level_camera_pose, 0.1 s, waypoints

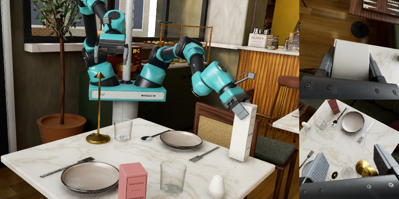R -134 140 1106, 2 67 -74, -100 -1 -3, 94. L 375 299 1048, 58 63 -51, -66 0 -75, 52. Camera 482, 2 25 97, 100 -7 0
R466535527502567426400499497094 L594575512558563449434500425052

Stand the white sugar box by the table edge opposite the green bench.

R466535526503567426400500496094 L594576512558563449434500425049
